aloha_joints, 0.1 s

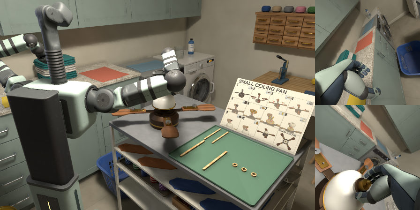R joints 154 72 46 105 65 -18 -80, 471 -358 228, 0 1 -100, 90 44 0, 43, tips 12 12 105, 18 67 105, 4 67 105, -11 67 102. L joints 170 62 44 123 79 -9 -28, 426 330 283, 0 0 -100, -99 -17 0, 48, tips 13 -9 104, 17 -70 106, 4 -70 105, -10 -71 103. Torso joints 726. Base. Camera -764 -667 712, 87 25 -42, 27 -96 -1
[2.966, 1.079, 0.760, 2.144, 1.372, -0.151, -0.495, 0.60, 0.013, -0.009, 0.104, 0.017, -0.070, 0.106, 0.004, -0.070, 0.105, -0.010, -0.071, 0.103, 2.683, 1.263, 0.800, 1.829, 1.127, -0.312, -1.390, 0.53, 0.012, 0.012, 0.105, 0.018, 0.067, 0.105, 0.004, 0.067, 0.105, -0.011, 0.067, 0.102, 0.726, 0.000, 0.000, 0.000]

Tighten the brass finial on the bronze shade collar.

[2.965, 1.080, 0.759, 2.143, 1.371, -0.150, -0.496, 0.60, 0.013, -0.009, 0.104, 0.018, -0.070, 0.105, 0.003, -0.070, 0.106, -0.010, -0.071, 0.103, 2.628, 1.181, 0.751, 1.645, 1.078, -0.624, -1.822, 0.44, 0.013, 0.018, 0.104, 0.018, 0.064, 0.105, 0.004, 0.065, 0.105, -0.011, 0.063, 0.102, 0.726, 0.000, 0.000, 0.000]
